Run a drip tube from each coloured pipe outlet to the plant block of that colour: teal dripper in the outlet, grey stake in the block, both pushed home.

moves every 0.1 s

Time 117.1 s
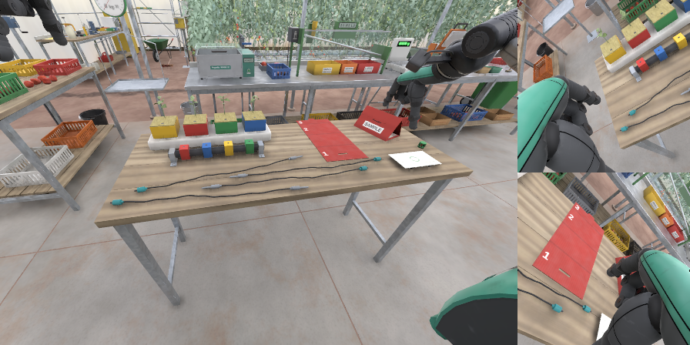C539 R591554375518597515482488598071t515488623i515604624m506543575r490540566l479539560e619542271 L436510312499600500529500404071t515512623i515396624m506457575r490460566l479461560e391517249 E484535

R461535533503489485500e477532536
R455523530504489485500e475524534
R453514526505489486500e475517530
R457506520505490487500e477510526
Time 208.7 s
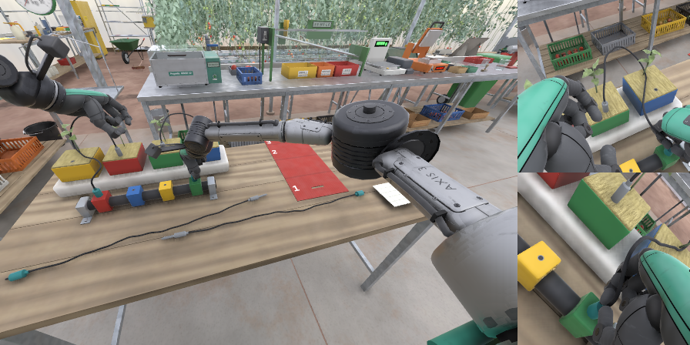C539 R449605364497600498447500585000t515538605i519553607m506545563r490543556l478542551e540539312 L419563357549587510519500402017t517476606i517431608m506457574r490460566l479461559e384532244 E484535

Rt503504499i501496499
R501499499t502503499i500497499
Rt502503499
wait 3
Rt502501500i500500499m500500502r500499502l500499501
Rt502494502i499508501m500497504r500498504l501499504
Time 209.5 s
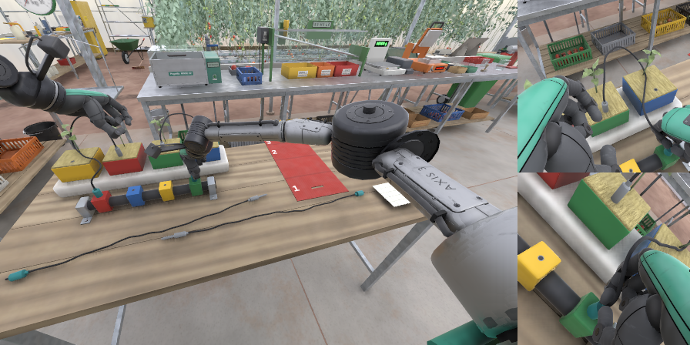C539 R449605363497600498447500585000t516537605i519554607m506545564r490542557l478541552e540539312 L419563357549587510519500402017t517476606i517431608m506457574r490460566l479461559e384532244 E484535

Rt502489502i498514501m500499509r500499506l500499505
Rt501489501i498514501m500500506r500499504l500499503
Rt500493500i499511501m500500503l500500502
Ri500503500m500500504r500500502l500500502
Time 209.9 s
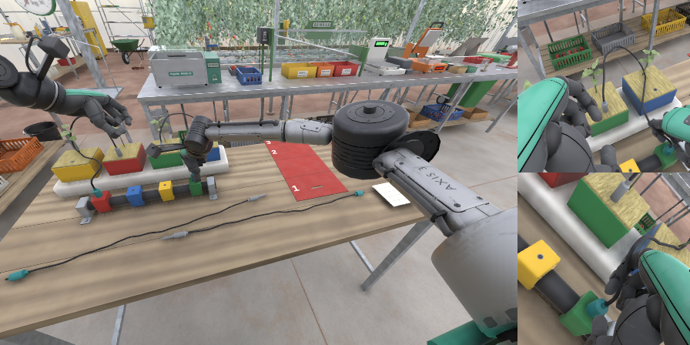C539 R449605363497600498447500585016t517526607i517569608m506543571r490541562l478540556e540539312 L419563357549587510519500402017t517476606i517431608m506457574r490460566l479461559e384532244 E484535

R499500500r500500502
Rr500500502
Rr500500502l501500501
hold
Rr500499501
Rr500499501l500499501
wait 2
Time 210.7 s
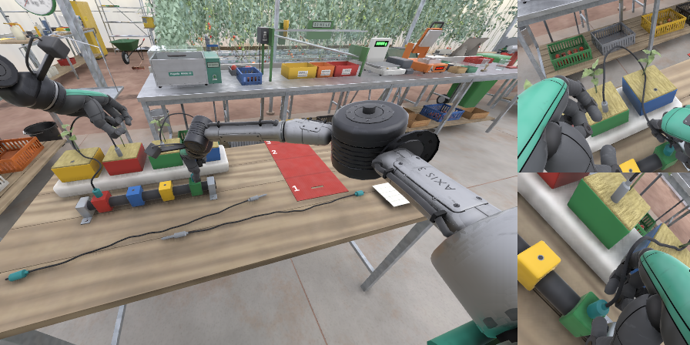C539 R449605364497600498447500585016t517525607i517569608m506543574r490540566l478539559e540539312 L419563357549587510519500402017t517476606i517431608m506457574r490460566l479461559e384532244 E484535

R501499500t500501500i500499500 L494505492498499504500
R502498501 L487511484497498509500
R501496500 L481516476496498513500
R501494500 L477518471495497516500
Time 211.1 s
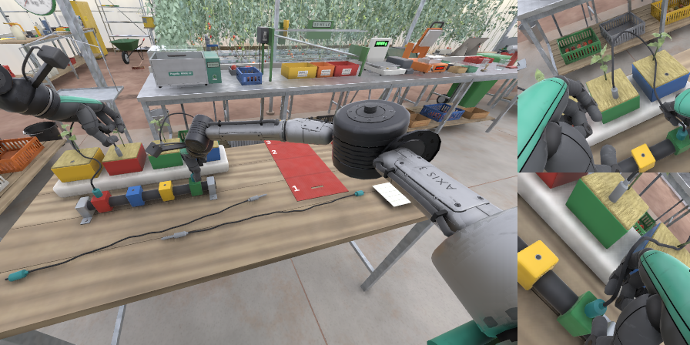C539 R449605364497600498447500585015t517526607i517568608m506543574r490540566l478539559e540539312 L414567351539592507521499402017t517476606i517431608m506457574r490460566l479461559e382532240 E484535

R503488501 L474520468494497517500
R506481503 L474521468494497518500
R513475507 L475522469494497518500
R521474510501501499500 L475522469494497518500e493498480
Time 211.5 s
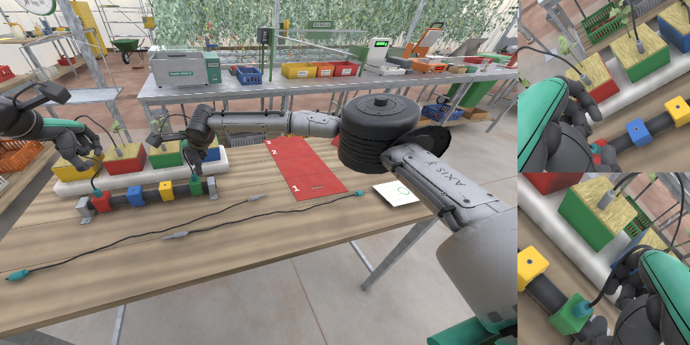C539 R452598365497600498447500585015t517526607i517568608m506543574r490540566l478539559e544536312 L402576337515599501526497403017t517476606i517431608m506457574r490460566l479461559e378531230 E484535

R530482506503501494500 L475522469493497518500
R536494499506502488500e518484500 L475522469493497518500
R537504495508502485500e515485499 L475522469493497517500
R535511492509502484500e511489499 L474522469494497517500
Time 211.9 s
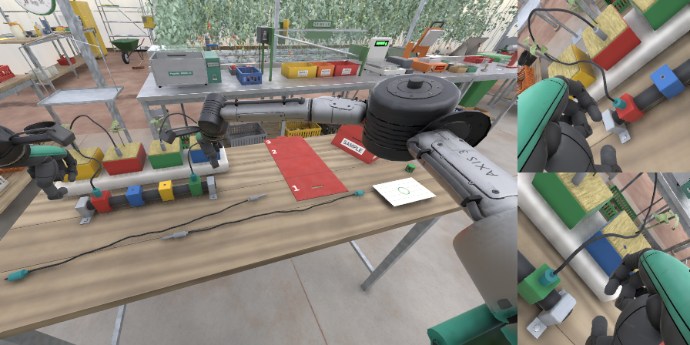C539 R466594366511599506449500586015t517526607i517568608m506543574r490540566l478539559e551530312 L391585324490599492531495405017t517476606i517431608m506457574r490460566l479461559e376532223 E484535

R534515490508502483500e509493499 L474523469494497518500
R533515490508502483500e506494499 L475524469494497518500
R534514491509502483500 L475524469494497518500
R534514491509502483500 L474523469493497518500
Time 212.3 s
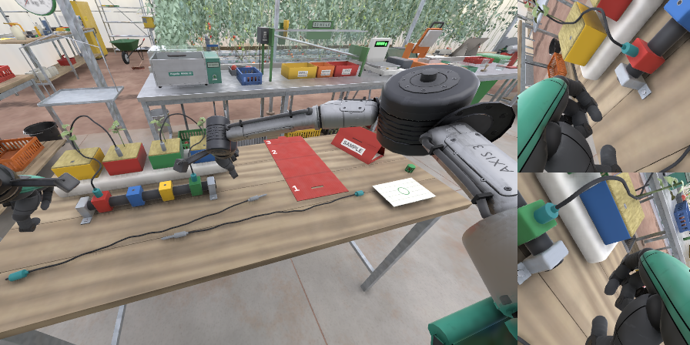C539 R481600363534592518452501588015t517526607i517568608m506543574r490540566l478539559e555528312 L379595311466592483536496407017t517476606i517431608m506457574r490460566l479461559e375535216 E484535

R534516490509502483500 L474524469493497518500
R533516490509502483500 L475524470494497518500
R529518491508502483500e491502501 L477526472494496518500
R523522493508502484500e485505501 L480528476494496517500e500509503
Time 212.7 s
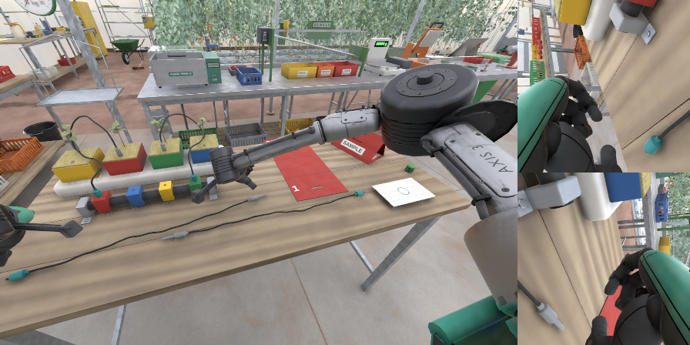C539 R495606360555579528454501589015t517526607i517568608m506543574r490540566l478539559e555528312 L368604298445579473541498409017t517476606i517431608m506457574r490460566l479461560e374538212 E484535

R512524496507502486500 L488529485495498514500e502506514
R503521499506502489500 L495525495497499511500
R500515499503501494500 L500517499498499507500
R500506499
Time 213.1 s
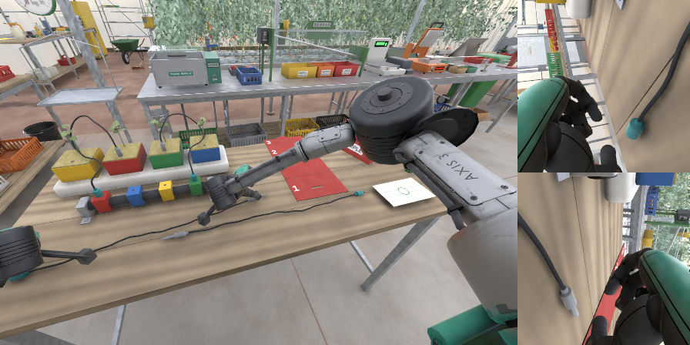C539 R499615359567567532457500590015t517526607i517568608m506543574r490540566l478539559e547533312 L364614293433567468544500410017t517476606i517431608m506457574r490460566l479461560e375541218 E484535

hold
hold
hold
hold
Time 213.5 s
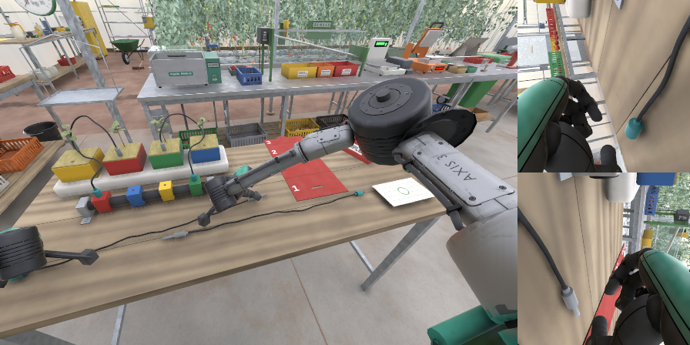C539 R499615359567567532457500590015t517526607i517568608m506543574r490540566l478539559e547533313 L364614294433567468544500410017t517476606i517431608m506457574r490460566l479461560e375541218 E484535

R497510498e498513501 L498511499499501499500
R495520495e497523501 L496521498
R496523495 L497524498500502500500
R498519498 L498519500
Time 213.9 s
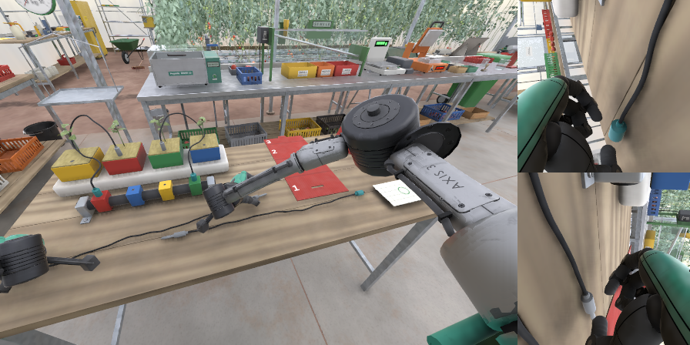C539 R498621357567567532457500590015t517526607i517568608m506543574r490540566l478539559e546539312 L363621293433567468543499410017t517476606i517431608m506457574r490460566l479461560e375542219 E484535

R499514499 L500515500
R500509500 L500509500500500500500
R500504500
hold
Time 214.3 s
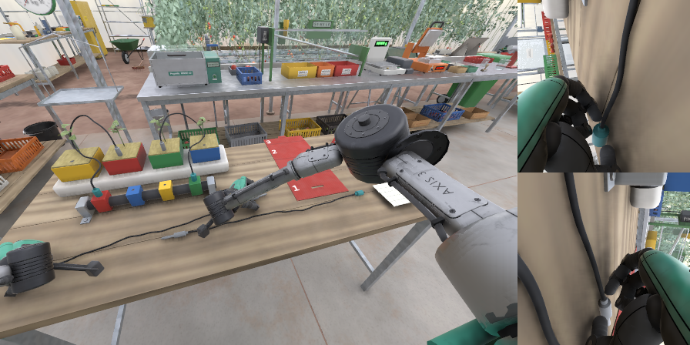C539 R497625357567567532457500590014t517526607i517568608m506543574r490540566l478539559e545542312 L363625293433567468542500409017t517476606i517430608m506457574r490460566l479461560e375544221 E484535

hold
Rt501500500
R501500500t501502500i500497500 Lt501497500i500503500
R502500501t501504500i500495500 L499500499t501495500i501505500
R503500502t501504500 L498499499
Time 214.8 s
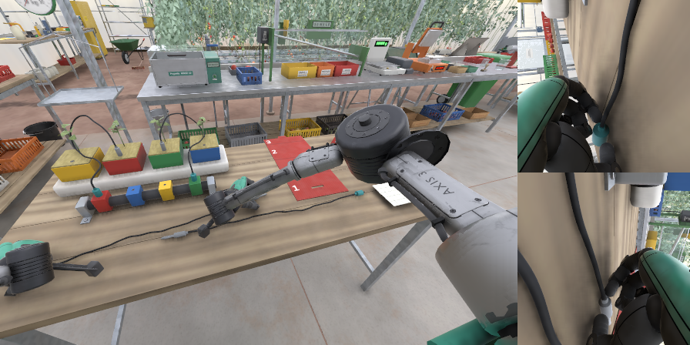C539 R498625357567567532457500590010t517529606i518565608m506543574r490540566l478539559e545542313 L363625293433567468542500409012t517472606i517434608m506457574r490460566l479461560e375544221 E484535

Rt501503500i501495500 L498499499i501505500
Ri501495500 Li500505500
Rt501502500i501495500 Lt500499500i500505500
Rt500503500i500495500 L500500500t500498500i500505500
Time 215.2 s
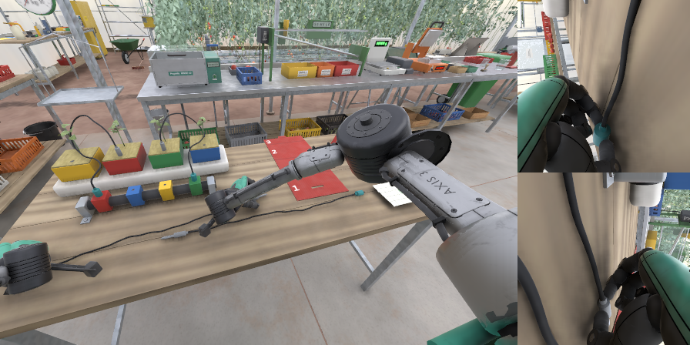C539 R498625358567567532457500590005t517532606i518560608m506543574r490540566l478539559e545542313 L362625293433567468542500409007t517470606i518439608m506457574r490460566l479461560e375544220 E484535

Rt500503500i500495500 Lt500496500i501505500
R501500499t500499500i500499500 Lt501496498i501505497m500500499r500500499l500500499
R501498499t501505497i501493496m500500498r500501499l501500499 L500498500t501490495i502510494m500500497r500500497l500500498
R501495500t502513493i503487492m500500497r500500497l501500497 L500495500t502484491i503515490l501500497
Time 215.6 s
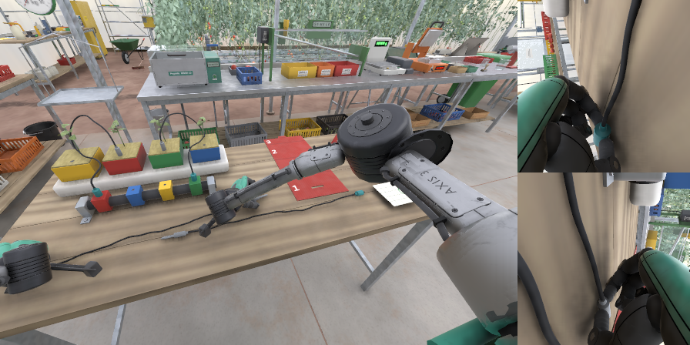C539 R498625357567567532457500590003t518533606i518558608m506543573r490540565l479539559e546542312 L362624292433567468542499409005t518469606i518440608m506456572r490460564l479461558e375544220 E484535

R500488500t502515492i503486491m500500497 L500488500t501488494i502512493m500500497r500500497
R500483500t501510495i502490494m500500497r500500497l501500497 L500483500t500493496i501508495m500500497r500500497l501499497
R500480500t500506497i500493496m500500497r500500497 L500480500t500494497i502507496m500500497r500500497
R500481500m500500497r500500497l501501498 L500480499m500500497r500500497l500500498
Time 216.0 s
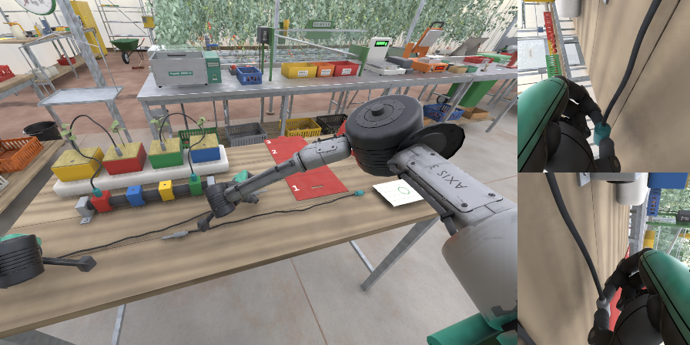C539 R498618357567567532456500590002t518533606i519558608m506543569r490540561l479539555e548538313 L362618293433567469542500409005t518468606i519440608m506456569r490460561l479460555e375542217 E484535

R500487500m500500497r500500497l500500498 L500487499m500500497r500500497l500500498
Rm500500497r500500497l500500498
Lm500500497r500499498l500499498
Rm500500497r500501498l500501498
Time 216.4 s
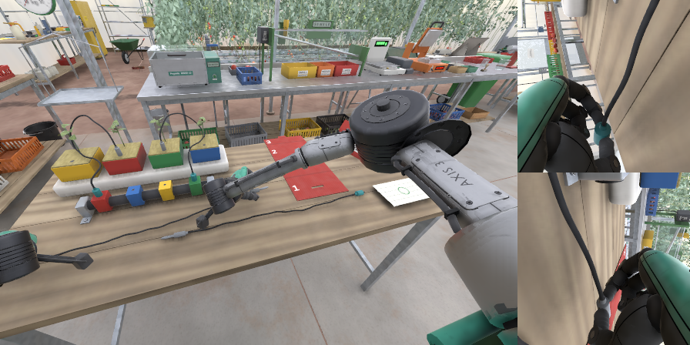C539 R498616357567567532457500590002t518533606i518558608m506543566r491540558l479540553e549537313 L362615292433567468542500409005t518468606i519440608m506456565r491460558l479460552e374541216 E484535

hold
R500497500500500501500 L500497500m500499498r499499499l500499499
R501485500500502504500m500501499r499501499l500501499e506490500 L499485500502500497500
R501471500500504508500e513482499 L499471500504500493500e498491480
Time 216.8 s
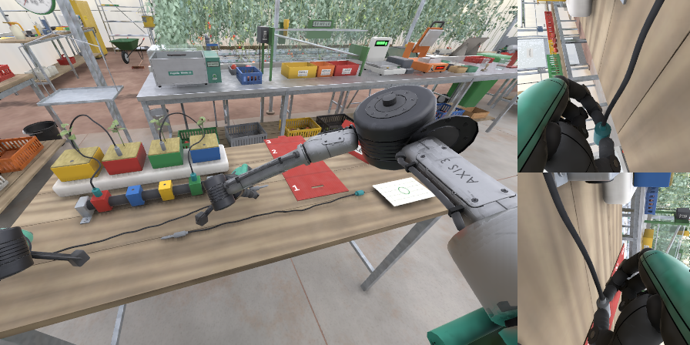C539 R498612357565569531458499591003t518533606i518558608m506544563r490541557l478541551e550535312 L362612292435569470542500409005t518468606i519440608m506455563r490459557l478459551e374541214 E484535

R502456500501506512500t500507496i502492495m500501499r500501499e521478498 L499456499506499489500r500499499
R503447500501507515500t500506496r500502499l500501500e527475496 L499447498507499487500
R503443500500508516500t500507496e529475494 L499443498507500486500
R502442500500508516500t500509495i501490494e526478493 L498442498507500486500t500493496i501510494r500499499e502497472
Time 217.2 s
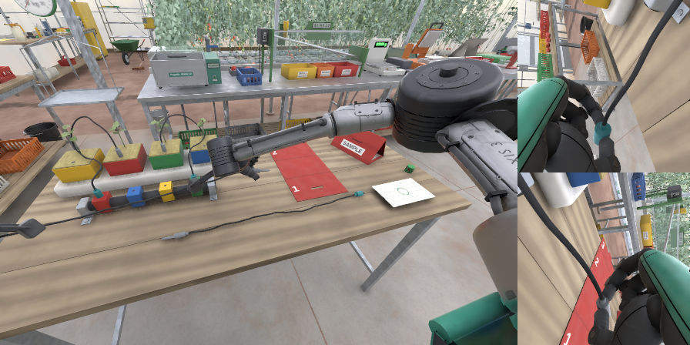C539 R498592358552582526469490594003t518534606i519558608m506545563r490543556l478542551e560527312 L362591293449583477543501410005t518468606i519440608m506455563r490458556l478459551e374539201 E484535

R502443501500508516500t500508496i501491495e524480492 L498443499507499486500t500491495i501511493e501499485
R503446501500508516500t500507496i502492495e523485492 L498446498507499486500t501489494i502513492
R503442502501508516500t500509495i502490494e521484491 L497442499508499486500t501487493i503514491
R503443501500508516500t500511494i502488493e516484491 L498443498507499486500t500485492i503516490
